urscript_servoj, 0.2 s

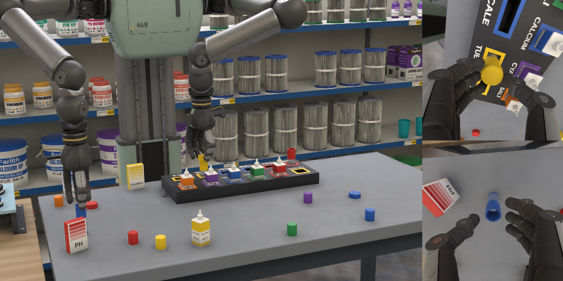R joints 91 45 -125 88 -56 2 -47, 520 -331 94, 1 0 -100, -100 -1 -1, 38, tips 0 -29 145, 23 27 146, 0 27 147, -23 27 147. L joints 84 18 -119 125 -67 -21 28, 292 70 105, 0 -1 -100, 97 25 0, 29, tips 0 23 145, 23 -21 146, 0 -24 147, -23 -18 146. Torso joints 912. Base. Camera 1972 -482 608, -91 32 -25, 33 94 -3
servoj([1.5912, 0.7830, -2.1804, 1.5385, -0.9776, 0.0347, -0.8179]) # right
rq_move(179) # right
set_thumb([0.000, -0.029, 0.145]) # right
set_index([0.023, 0.027, 0.146]) # right
set_middle([0.000, 0.027, 0.147]) # right
set_ring([-0.023, 0.027, 0.147]) # right
servoj([1.4709, 0.3076, -2.0720, 2.1797, -1.1618, -0.3675, 0.4967]) # left
rq_move(195) # left
set_thumb([0.000, 0.023, 0.145]) # left
set_index([0.023, -0.021, 0.146]) # left
set_middle([0.000, -0.024, 0.147]) # left
set_ring([-0.023, -0.018, 0.146]) # left
set_torso([0.912])
set_base([0.000, 0.000, 0.0000])

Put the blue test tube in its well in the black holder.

servoj([1.5185, 0.7689, -2.1499, 1.4875, -0.9541, 0.0118, -0.8463]) # right
rq_move(183) # right
set_thumb([0.000, -0.027, 0.145]) # right
set_index([0.023, 0.026, 0.146]) # right
set_middle([0.000, 0.025, 0.147]) # right
set_ring([-0.023, 0.025, 0.147]) # right
servoj([1.4583, 0.3071, -2.0803, 2.1650, -1.1517, -0.3791, 0.4821]) # left
rq_move(226) # left
set_thumb([0.000, 0.020, 0.144]) # left
set_index([0.023, -0.021, 0.147]) # left
set_middle([0.000, -0.019, 0.146]) # left
set_torso([0.913])
set_base([0.000, 0.000, 0.0001])
